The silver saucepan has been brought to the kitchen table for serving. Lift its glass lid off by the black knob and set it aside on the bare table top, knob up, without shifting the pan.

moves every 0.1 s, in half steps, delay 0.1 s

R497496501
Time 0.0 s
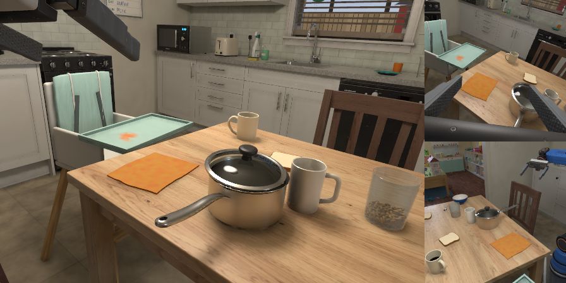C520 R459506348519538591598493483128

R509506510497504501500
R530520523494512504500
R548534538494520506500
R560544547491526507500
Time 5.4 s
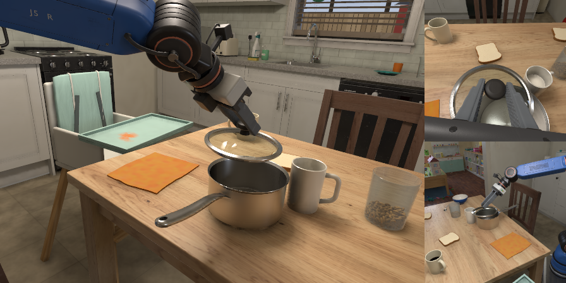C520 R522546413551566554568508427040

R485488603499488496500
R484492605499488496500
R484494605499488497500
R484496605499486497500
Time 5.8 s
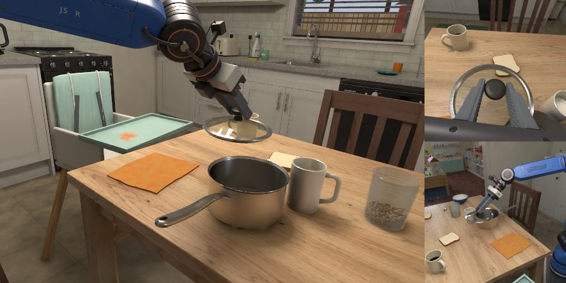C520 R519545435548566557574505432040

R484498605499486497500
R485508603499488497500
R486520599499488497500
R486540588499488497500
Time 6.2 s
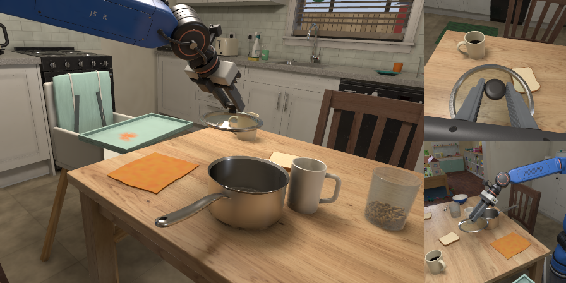C520 R517547457544567560579502439040

R488560576499488497500
R491576556499488497500
R493586538499490497500
R493576519499494497500
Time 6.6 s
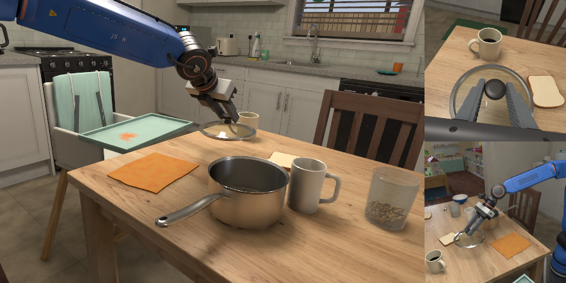C520 R515561469540567562584500445040

R496560505
R498530499
hold
hold
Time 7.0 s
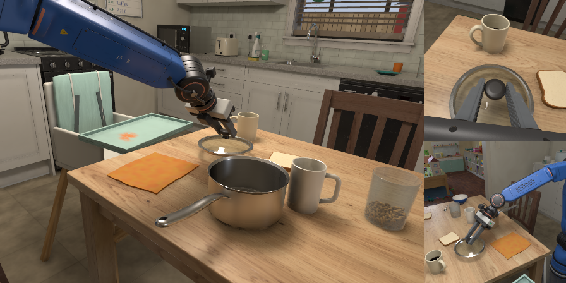C520 R515572471540567563585499447040

hold
hold
R497518497
R497538497
R498538499
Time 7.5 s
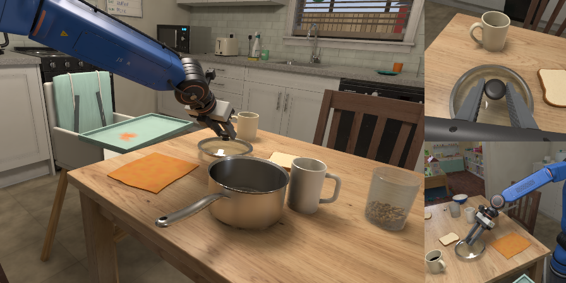C520 R515577471540567563585500447040

R498522499
hold
hold
hold
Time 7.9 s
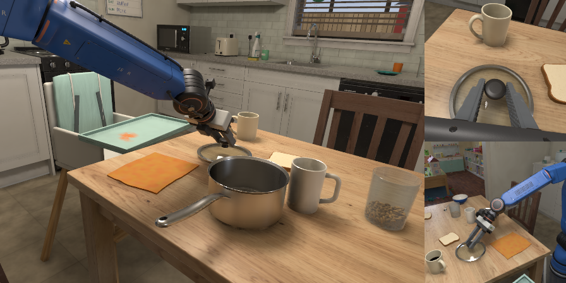C520 R515579471540566563585501447040

R500502500498498499526
hold
hold
R497500501498500499500
hold
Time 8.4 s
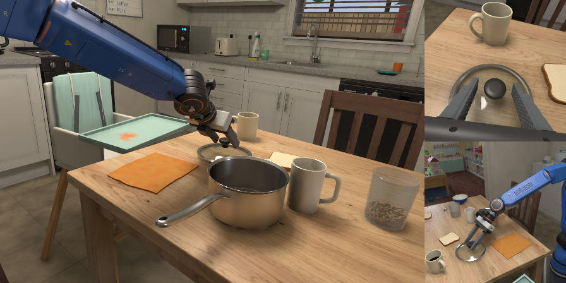C520 R515580471539567563585500447066

R498496499
R494480492500500500540
R485450476500500500540
R475422462500500500532
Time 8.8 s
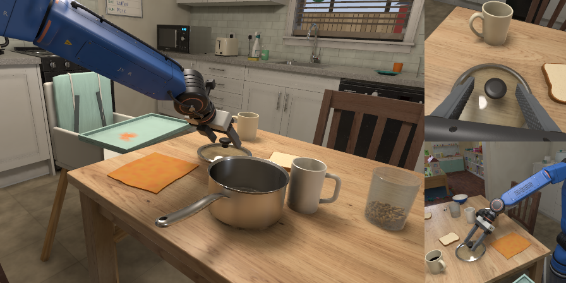C520 R514578470539567563585500447106

R471408456
R470404453
R470406453
R477428464
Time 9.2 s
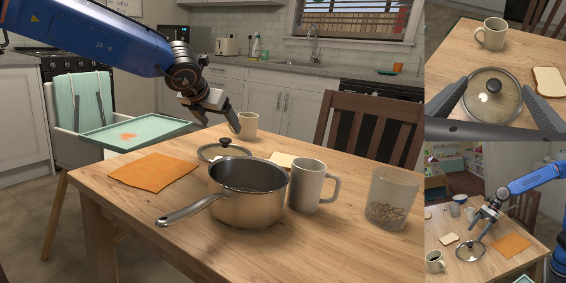C520 R508559460539567563585500447109

R487464483
hold
R499498502
hold
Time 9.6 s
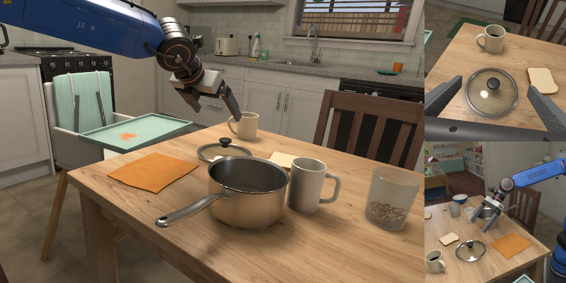C520 R506553457539567563585500447128

hold
hold
hold
hold
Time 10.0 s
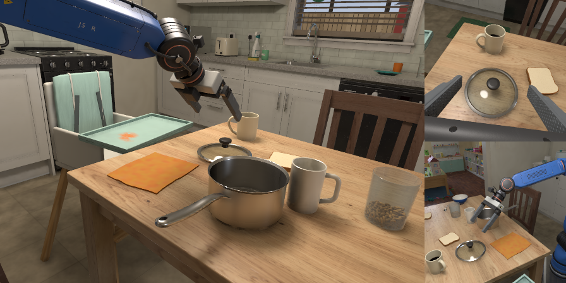C520 R506553457539567563585500447128

hold
hold
hold
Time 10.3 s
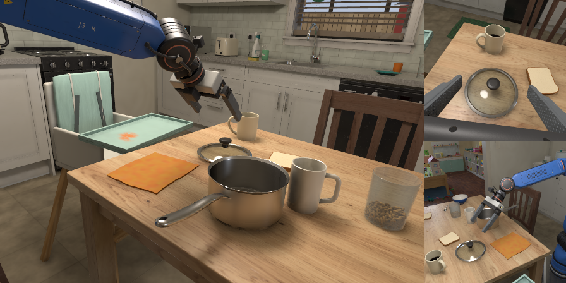C520 R506553457539567563585500447128

hold
hold
hold
hold
R497496501
done
